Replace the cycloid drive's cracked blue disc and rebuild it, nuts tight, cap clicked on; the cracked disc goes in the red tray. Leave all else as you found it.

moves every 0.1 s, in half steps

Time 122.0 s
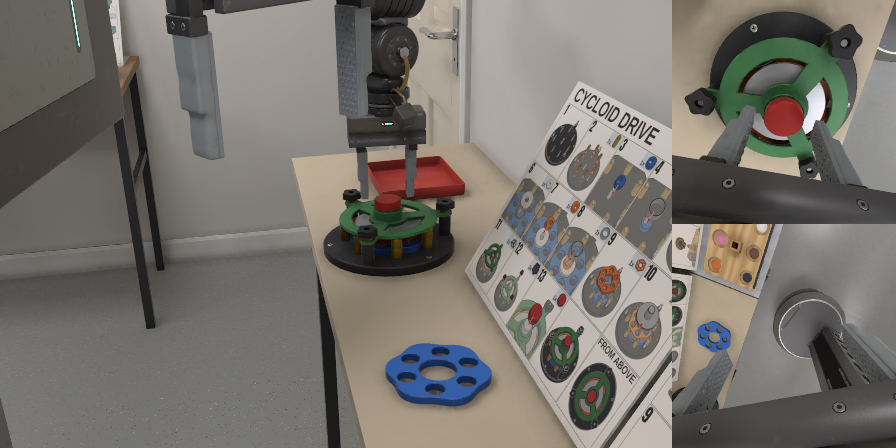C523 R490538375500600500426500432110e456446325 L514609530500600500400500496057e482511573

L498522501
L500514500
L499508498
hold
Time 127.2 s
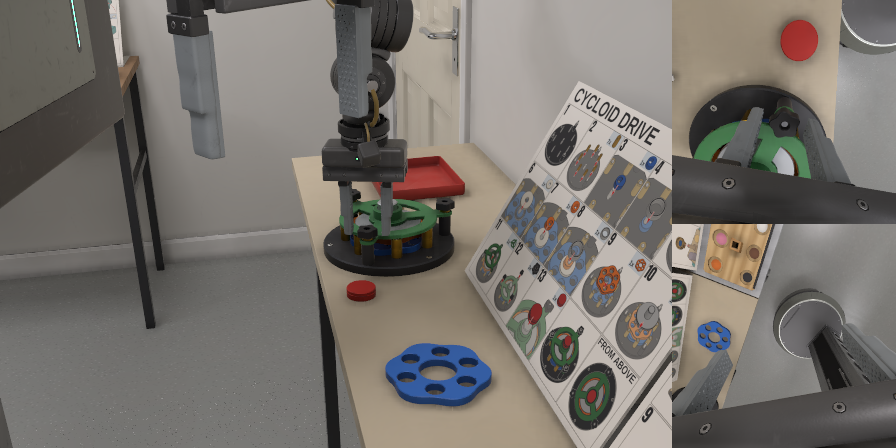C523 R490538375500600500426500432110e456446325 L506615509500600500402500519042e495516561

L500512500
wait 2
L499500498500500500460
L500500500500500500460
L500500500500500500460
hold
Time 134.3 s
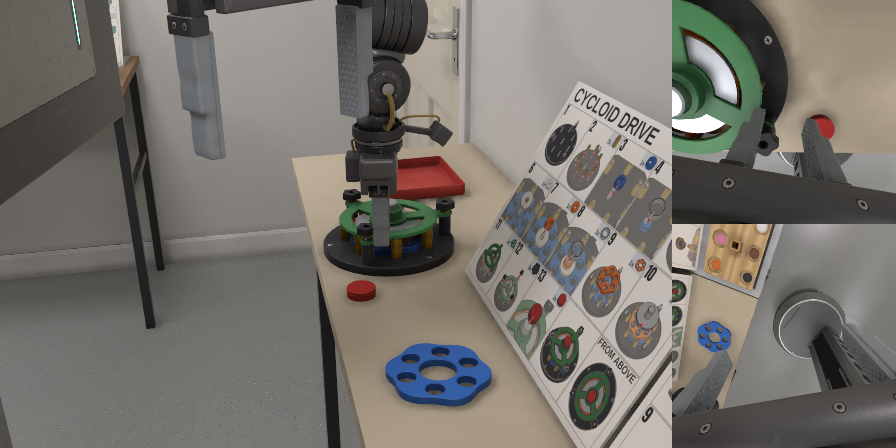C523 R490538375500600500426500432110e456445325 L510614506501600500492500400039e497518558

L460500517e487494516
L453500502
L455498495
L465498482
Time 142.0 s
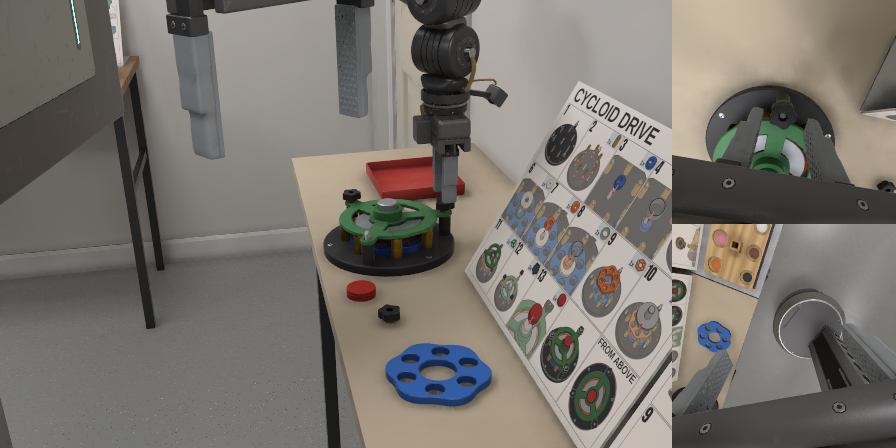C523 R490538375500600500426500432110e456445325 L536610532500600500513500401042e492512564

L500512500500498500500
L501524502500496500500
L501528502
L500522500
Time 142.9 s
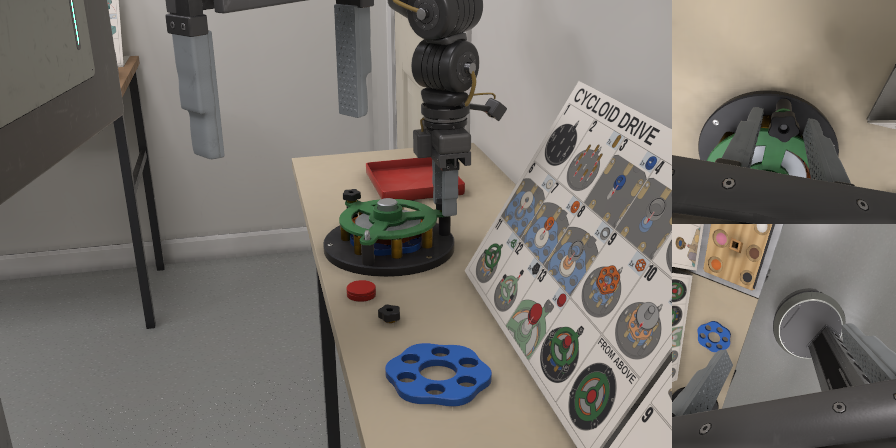C523 R490538375500600500426500432110e456445325 L536615532500600500514500401042e493515563

L500500500500500500460
L500500500500500500461
hold
hold
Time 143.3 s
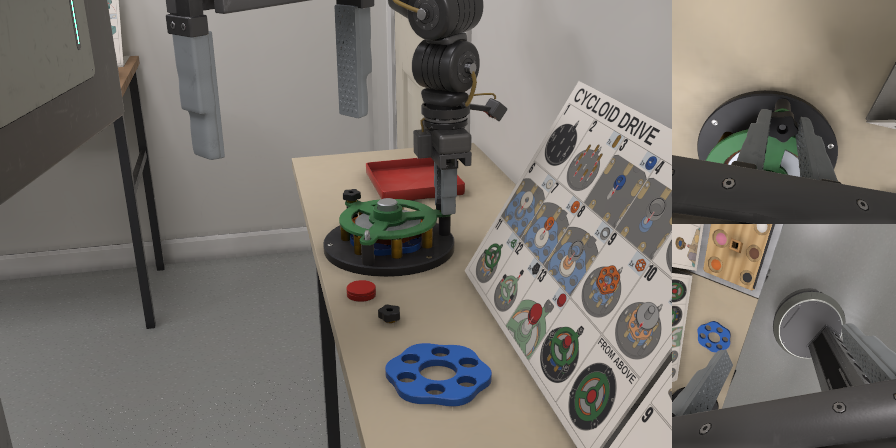C523 R490538375500600500426500432110e456445325 L536615532500600500514500401026e493515563

L498500501502474499500
L500500500502430499500
L500500500500398500500
L500500500500386500500
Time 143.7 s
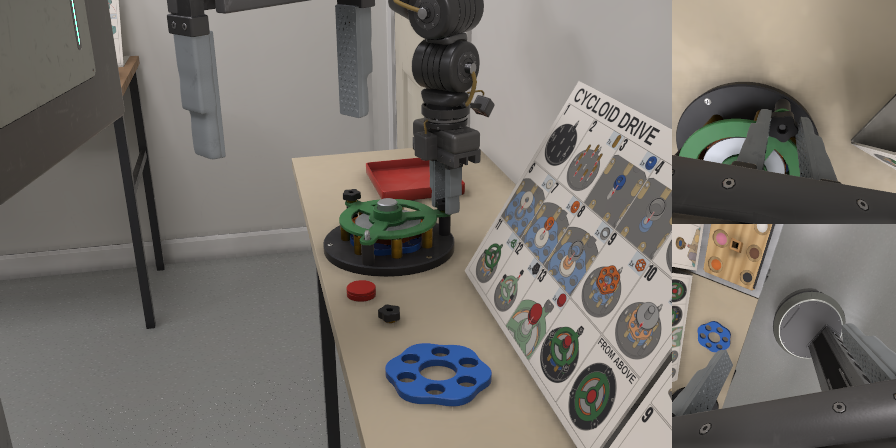C523 R490538375500600500426500432110e456445325 L536615532500600500554500416026e493517564

L498500501500384500500e501510502
L498500501500384500500
L498500501500386500500
L498500501500384500500
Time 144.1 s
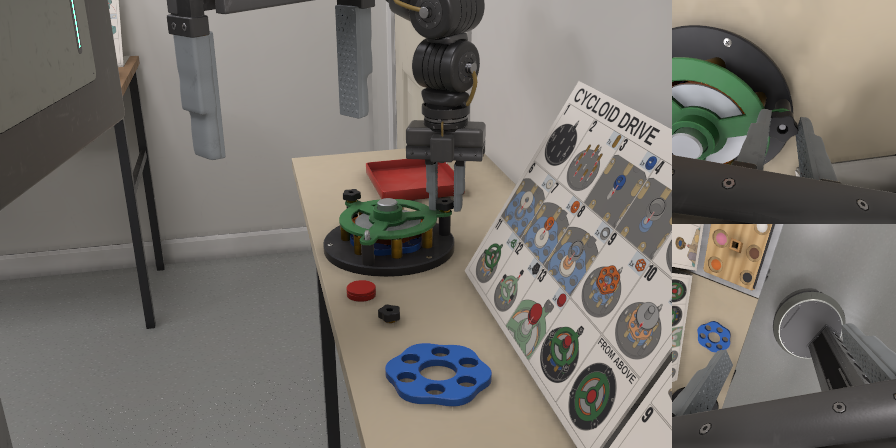C523 R490538375500600500426500432110e456446325 L536615532500600500596500473026e492520564

L500500500500410500512
L499500498500454500500
hold
hold
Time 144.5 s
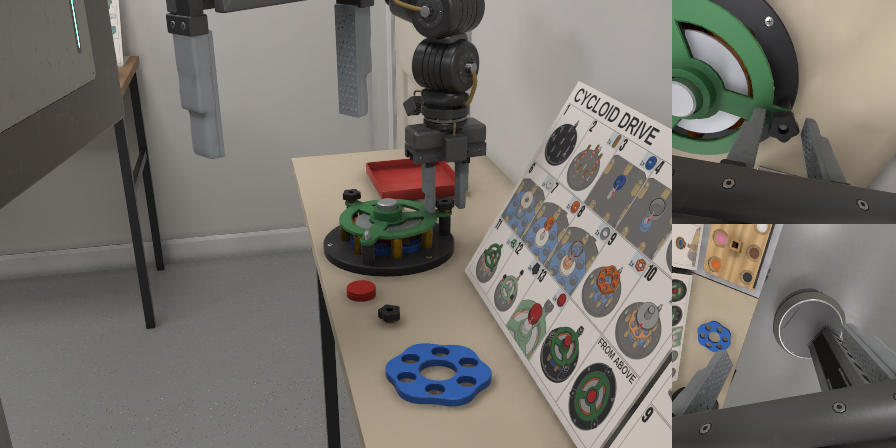C523 R490538375500600500426500432110e456446325 L536615533500600500597500525038e491521565

hold
hold
L507498492
L518498481
L530498476
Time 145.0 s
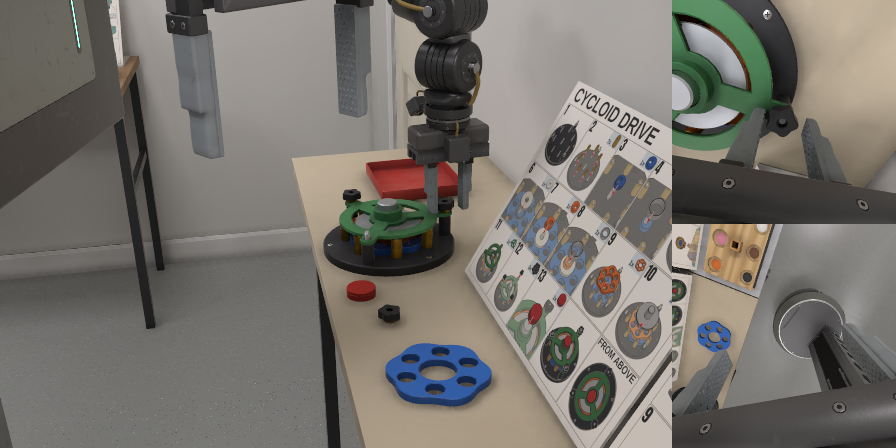C523 R490538375500600500426500432110e456446325 L538615531500600500597500524038e493521563

L536500484
L542498498
L540500514
L525500528
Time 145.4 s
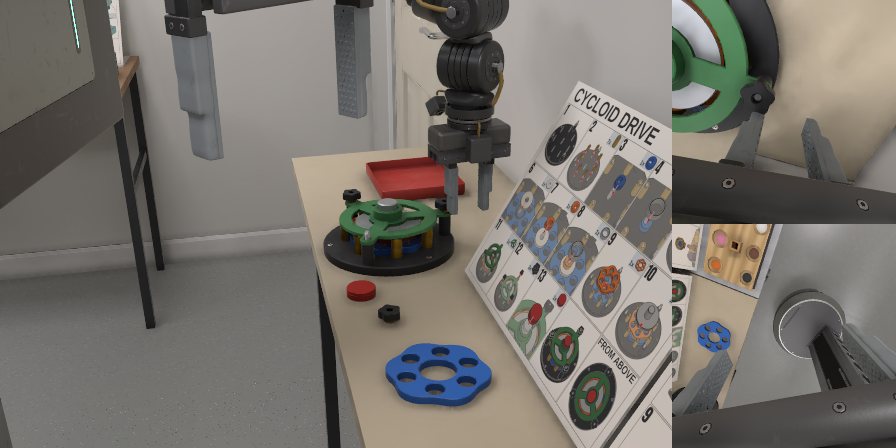C523 R490538375500600500426500432110e456446325 L545615529500600500597500524038e497522558

L507500535e495492507
L492498542
L485498542
L478500533
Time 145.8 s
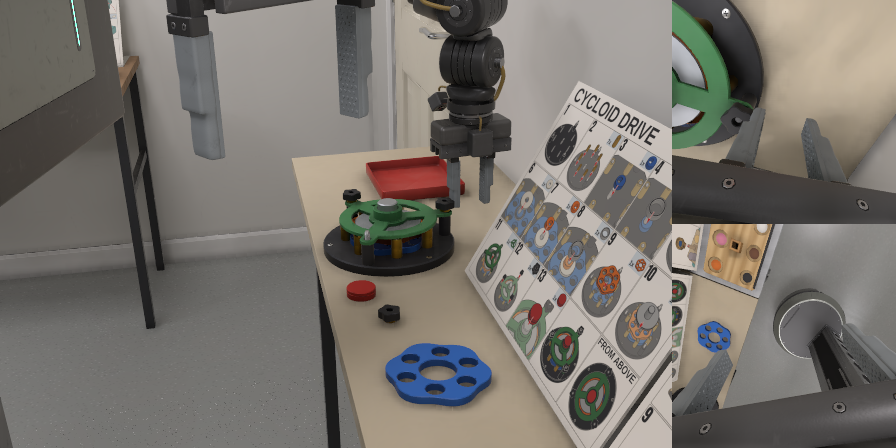C523 R490538375500600500426500432110e456446325 L545615537500600500597500525038e495521560

L468500521
L460500504
L460500486
L473498473
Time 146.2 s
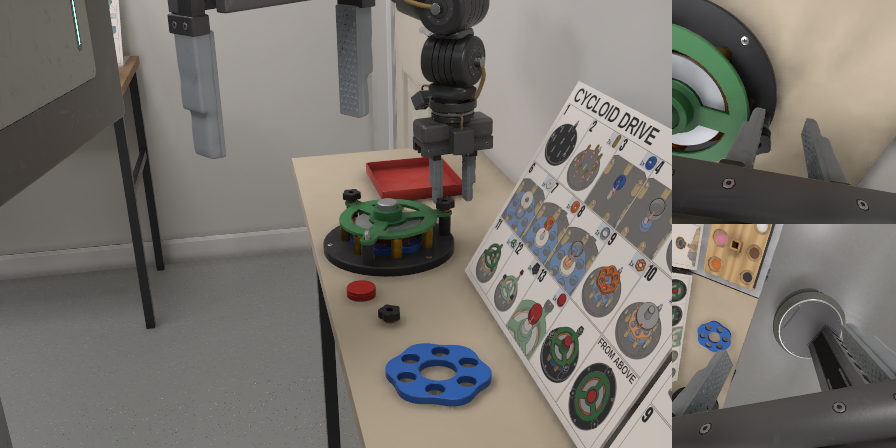C523 R490538375500600500426500432110e456446325 L540615539500600500597500525038e491521565

L490500462
L506500457
L516500456
L522500467
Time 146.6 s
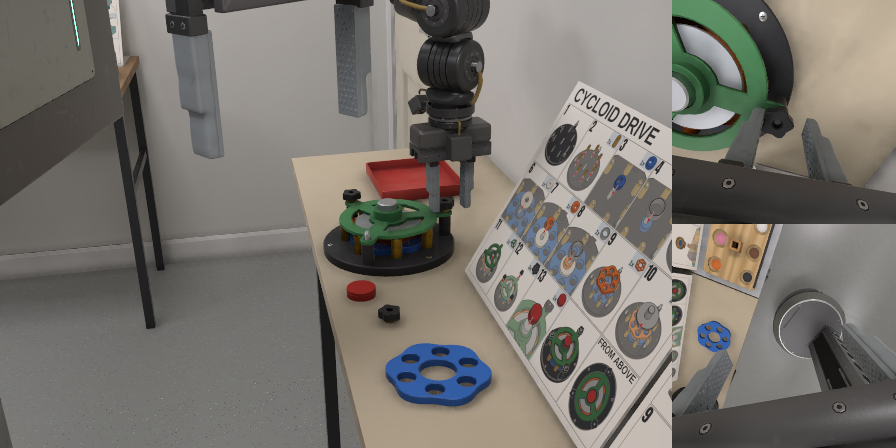C523 R490538375500600500426500432110e456446325 L538615531500600501597500524039e493521563

L533498481
L540498499
L541498516
L526500526
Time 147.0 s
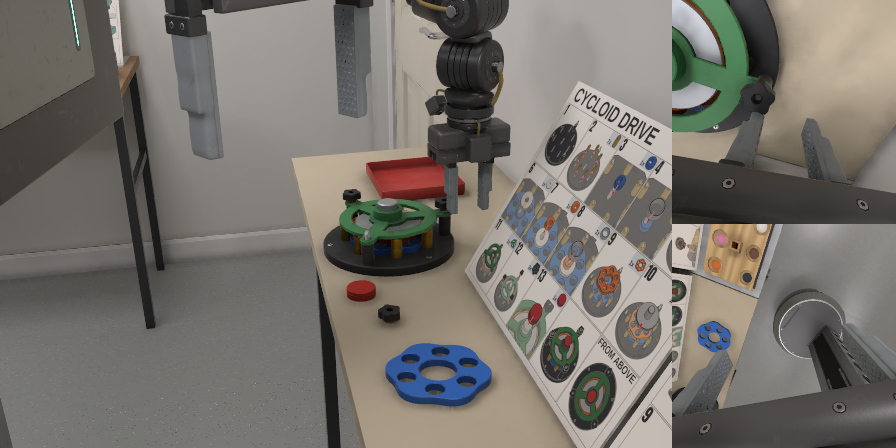C523 R490538375500600500426500432110e456446325 L544615529500600500597500524038e497522558

L507500535
L492500542e488492517
L485500545
L478500533
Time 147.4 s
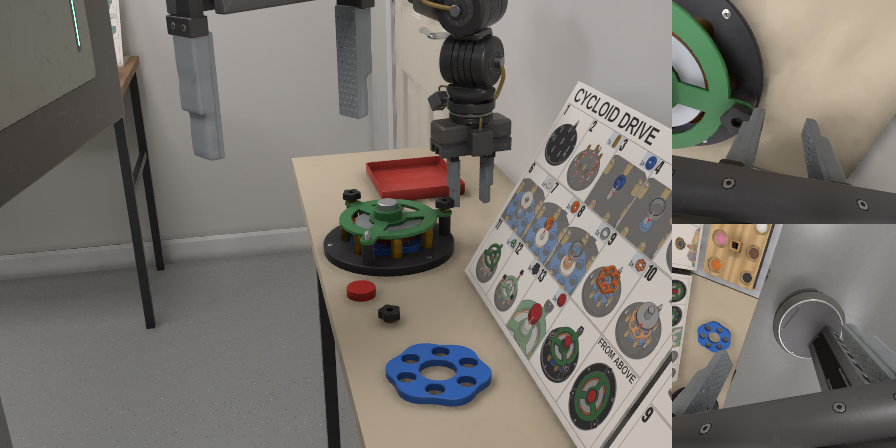C523 R490538375500600500426500432110e456446325 L545615537500600500597500525038e495520560

L468500518
L460500501
L460500486
L473498473
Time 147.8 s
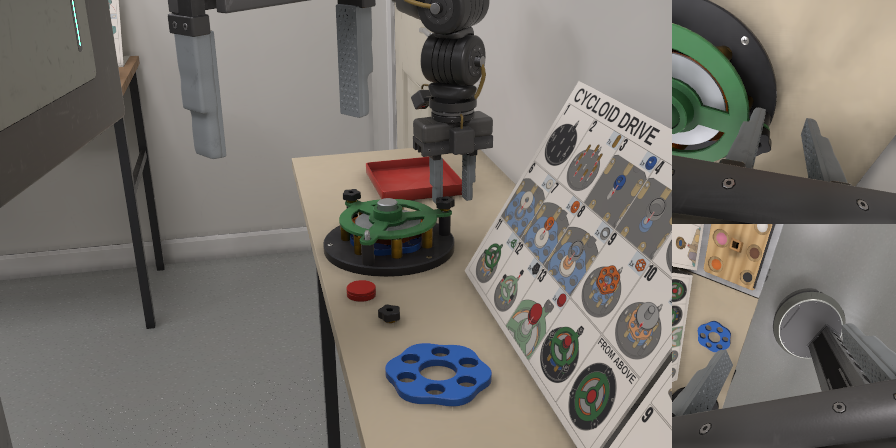C523 R490538375500600500426500432110e456446325 L539615539500600501597500525038e491520565

L490498462
L506498457
L516498456
L521500465
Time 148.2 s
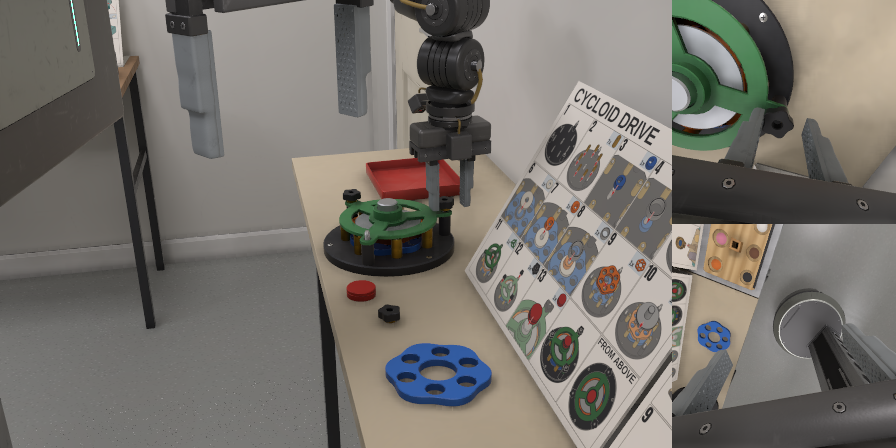C523 R490538375500600500426500432110e456446325 L538615531500600501597500524039e493521563

L533500481
L542500498
L541500516
L527500527
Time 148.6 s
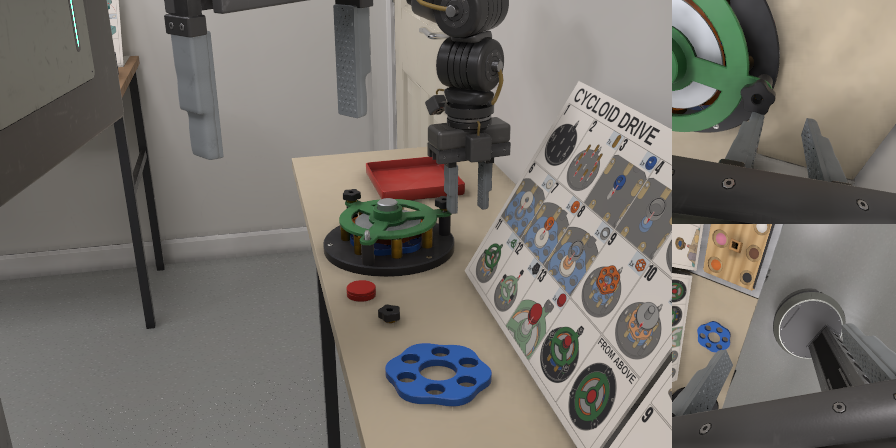C523 R490538375500600500426500432110e456446325 L544615529500600500597500524038e497521558

L509498534
L494498541
L485498542
L476500534
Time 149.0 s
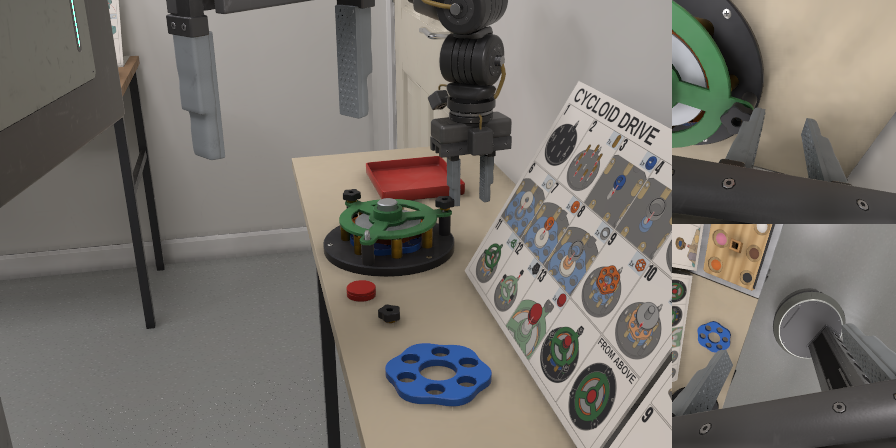C523 R490538375500600500426500432110e456446325 L545614537500600500597500525038e495521560

L468500521e476494527
L461500503e477490523
L462500484
L472498471
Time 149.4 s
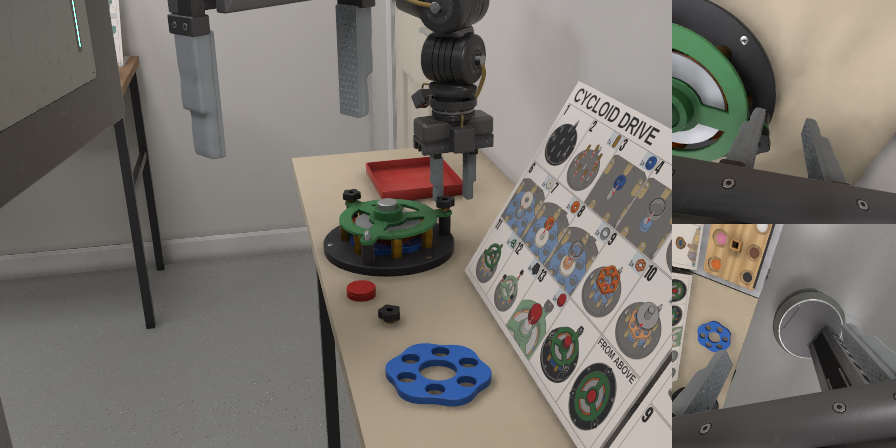C523 R490538375500600500426500432110e456446325 L540614539501600500597499525038e491520565

L489498460
L506500457
L515500458
L522500467
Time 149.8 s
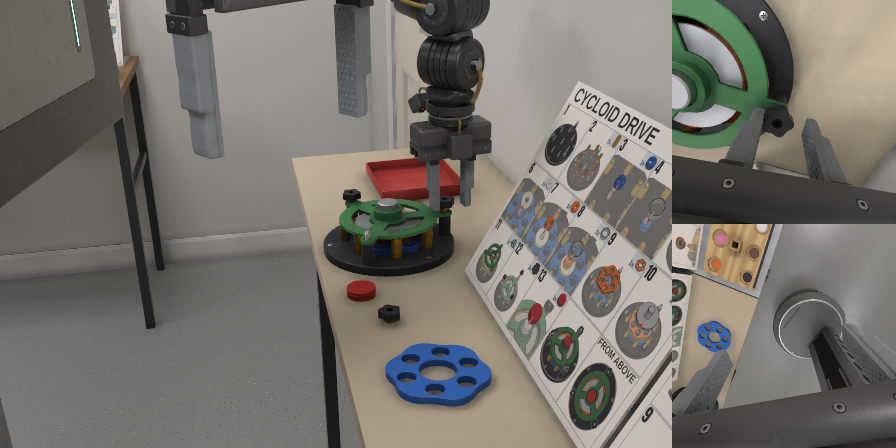C523 R490538375500600500426500432110e456446325 L538614531500600501597500524039e493520563

L532498482
L540498499
L538498516
L527500527
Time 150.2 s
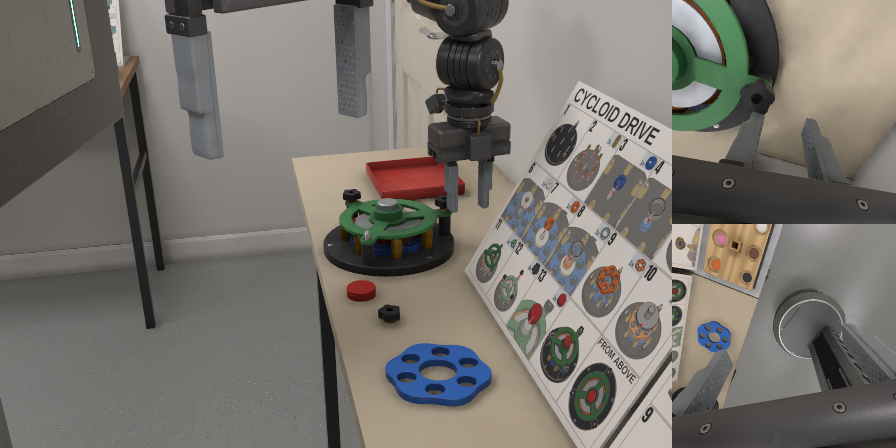C523 R490538375500600500426500432110e456446325 L545614529500600500597500524039e497521558

L507500535
L494500541
L485500542
L476500534
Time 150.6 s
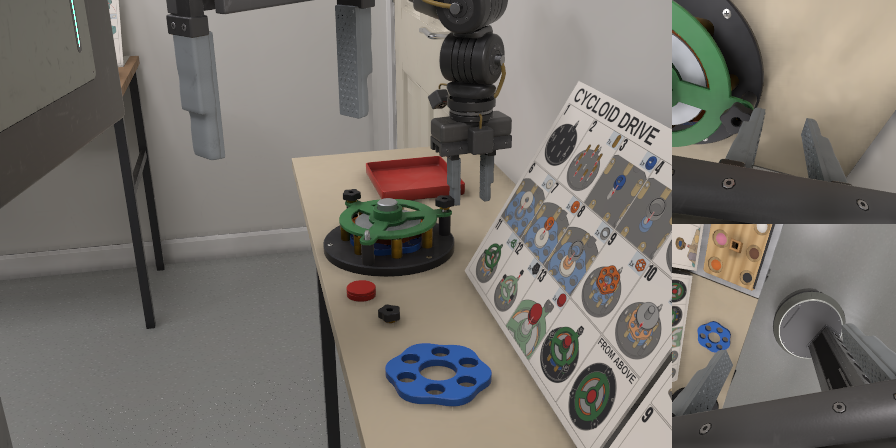C523 R490538375500600500426500432110e456446325 L545614537500600500597500525038e495520560

L468500518
L461500503
L460500486
L469498471
